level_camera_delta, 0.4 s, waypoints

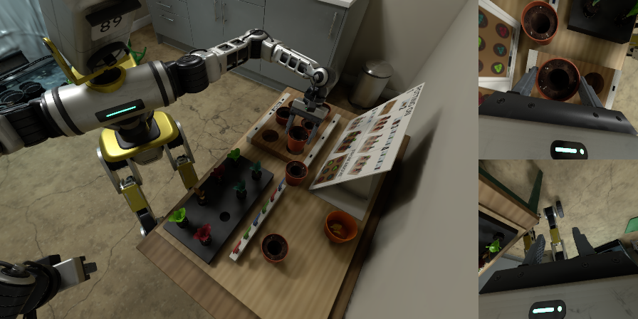R -364 574 105, -14 94 31, -91 0 -42, 54. L 209 629 567, -24 91 -35, -81 0 58, 75. Base. Camera 748, 0 81 59, 100 0 0

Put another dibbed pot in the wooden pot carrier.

R500500500 L501528499500500500497 B500500500
